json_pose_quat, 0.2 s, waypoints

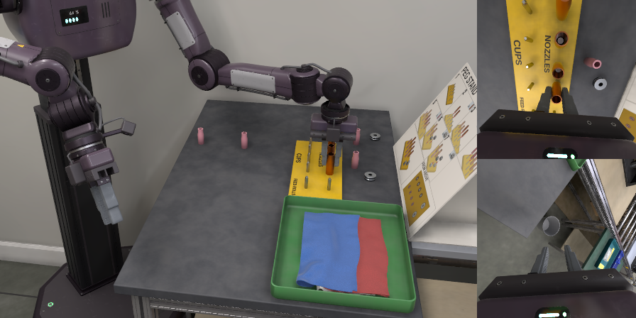R 574 -193 1003, 53 0 -85, 85 0 53, 31. L 547 421 882, 0 0 -100, 75 66 0, 21. Base. Camera 1357 -510 1604, -68 53 -51, 62 79 -1
{"right": {"position": [0.574, -0.193, 1.003], "rotation": [0.196, 0.679, 0.680, 0.194], "gripper": 0.031}, "left": {"position": [0.547, 0.421, 0.882], "rotation": [0.001, 0.410, 0.912, 0.001], "gripper": 0.021}, "base": [0.000, 0.000, 0.000]}

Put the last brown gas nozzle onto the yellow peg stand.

{"right": {"rotation": [0.196, 0.680, 0.680, 0.194]}, "left": {"position": [0.547, 0.421, 0.881], "gripper": 0.017}}
